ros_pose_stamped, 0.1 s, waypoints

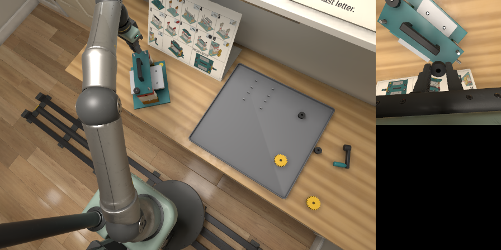R 559 356 212, -1 -1 -100, 8 100 -1, 25. Base. Camera 267 -207 958, 17 27 -95, 54 -83 -14
pose: {position: {x: 0.5592, y: 0.3558, z: 0.2124}, orientation: {x: -0.042, y: -0.999, z: 0.003, w: 0.003}}
gripper: {position: 0.0249}
base: {forward: 0.0000, left: 0.0000, turn_left: 0.000}

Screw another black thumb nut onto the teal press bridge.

pose: {position: {x: 0.5621, y: 0.4016, z: 0.1798}, orientation: {x: 0.097, y: -0.995, z: -0.002, w: 0.000}}
gripper: {position: 0.0130}
base: {forward: 0.0001, left: 0.0003, turn_left: 0.000}
